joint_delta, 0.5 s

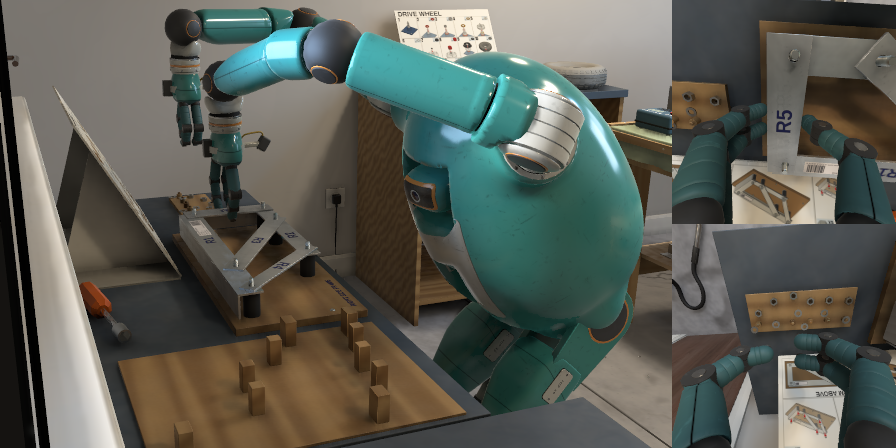R joints 135 104 -99 101 106 -92 -66, 469 -438 132, 0 0 -100, 2 100 0, 20, tips 0 -19 129, 12 18 130, -12 18 130. L joints 147 6 -106 61 -49 70 164, 449 -208 58, -1 -3 -100, 0 100 -3, 36, tips 0 27 145, 12 -26 147, -12 -26 146. Torso joints 355. Base. Camera 830 1262 504, -36 -88 -30, -93 37 1

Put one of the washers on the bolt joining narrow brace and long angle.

R501498502501501499499499t500500500i500500500m500500500 L518524510519507514495513t500507500i500493500m500495500 B500500500
